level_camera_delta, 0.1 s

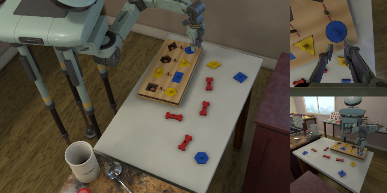R 125 1410 1463, 0 100 0, 73 0 69, 29. Base. Camera 1501, -8 78 63, 99 10 0

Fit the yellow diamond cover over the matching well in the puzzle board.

R537506474500500500506 B500500500
